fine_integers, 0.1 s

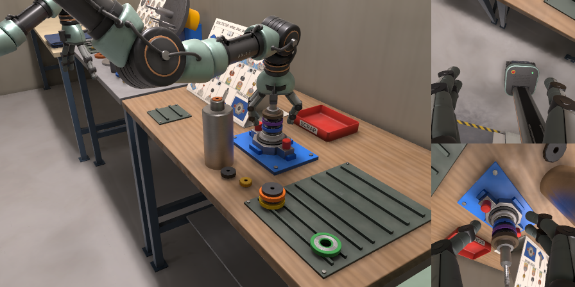R 606 -376 129, 22 16 -96, -53 85 1, 69, tips 0 -44 145, 12 42 147, -12 43 147. L 457 259 180, 0 0 -100, 0 -100 0, 126, tips 0 75 145, 12 -74 147, -12 -74 147. Base. Camera -168 -852 550, 66 58 -48, 64 -76 -3
60639,-37559,12904,-7977,27691,1299,6910,0,-4373,14535,1151,4230,14685,-1151,4264,14657,45720,25885,17999,31416,-3,-27,12610,0,7515,14544,1151,-7409,14653,-1152,-7409,14653,0,0,0

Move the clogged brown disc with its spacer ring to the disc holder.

61409,-37151,12672,-7958,27705,1296,6935,0,-4435,14530,1151,4264,14687,-1151,4298,14658,45777,25923,17975,31410,-2,-17,12610,0,7515,14544,1151,-7410,14652,-1151,-7410,14652,0,1,0
